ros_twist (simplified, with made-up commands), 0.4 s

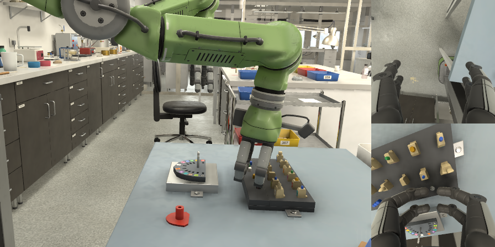R 492 -133 33, -12 5 -99, -39 -92 0, 13, tips 18 -15 130, 18 15 131, -18 14 130, -18 -14 130. L 454 332 157, 0 0 -100, 0 -100 0, 126, tips 18 74 147, 18 -74 147, -18 -74 147, -18 74 147. Base. Camera 307 -755 298, 9 97 -24, 100 -9 2

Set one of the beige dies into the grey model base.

right_twist: {linear: {x: 0.000, y: 0.000, z: -0.014}, angular: {x: 0.00, y: 0.00, z: 0.00}}
right_gripper: {position: 0.014}
right_thumb: {thumb_x: 0.000, thumb_y: 0.000, thumb_z: 0.000}
right_index: {index_x: 0.000, index_y: 0.000, index_z: 0.000}
right_middle: {middle_x: 0.000, middle_y: 0.000, middle_z: 0.000}
right_ring: {ring_x: 0.000, ring_y: 0.000, ring_z: 0.000}
left_twist: {linear: {x: 0.000, y: 0.000, z: 0.000}, angular: {x: 0.00, y: 0.00, z: 0.00}}
left_gripper: {position: 0.126}
left_thumb: {thumb_x: 0.000, thumb_y: 0.000, thumb_z: 0.000}
left_index: {index_x: 0.000, index_y: 0.000, index_z: 0.000}
left_middle: {middle_x: 0.000, middle_y: 0.000, middle_z: 0.000}
left_ring: {ring_x: 0.000, ring_y: 0.000, ring_z: 0.000}
cmd_vel: {linear: {x: 0.000, y: 0.000}, angular: {z: 0.000}}
